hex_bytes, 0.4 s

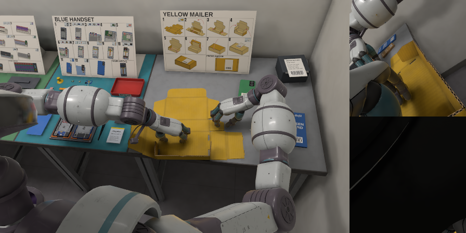R 110 961 678, -26 97 2, -96 -26 5, 21, tips 22 38 153, 30 80 155, 6 80 155. L -103 961 614, 2 98 18, -100 2 2, 45, tips 21 -25 153, 30 -91 155, 5 -91 154. Base. Camera 986, -8 79 60, 99 10 0

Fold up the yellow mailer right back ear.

8008A982A800800800C5D7F27EB80680080080080080080080080080080080080094C800800800800800800800800800800800800
